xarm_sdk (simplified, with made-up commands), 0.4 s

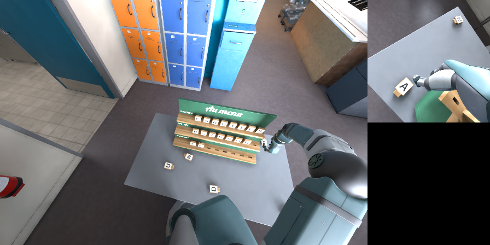R 573 345 83, 25 54 -80, -35 -72 -60, 0, tips 53 46 117, 21 42 64, 4 52 123. Base. Head 70 58. Camera -36 239 828, 18 50 -84, 94 -34 0
arm.set_servo_cartesian([572.8, 345.4, 83.0, -143.3, 0.2, -25.5])
arm.set_gripper_position(0)
arm.move_thumb(52.9, 46.3, 116.8)
arm.move_index(20.5, 41.8, 63.9)
arm.move_middle(4.3, 52.3, 123.4)
base.move(0.0, 0.0, 0.0)
head.move(69.9, 57.6)

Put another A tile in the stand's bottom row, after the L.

arm.set_servo_cartesian([582.0, 354.6, 59.7, -143.0, 0.0, -25.6])
arm.set_gripper_position(2)
arm.move_thumb(53.0, 46.2, 116.8)
arm.move_index(20.5, 41.8, 64.0)
arm.move_middle(4.3, 51.8, 123.4)
base.move(0.1, 0.0, 0.0)
head.move(69.8, 57.6)
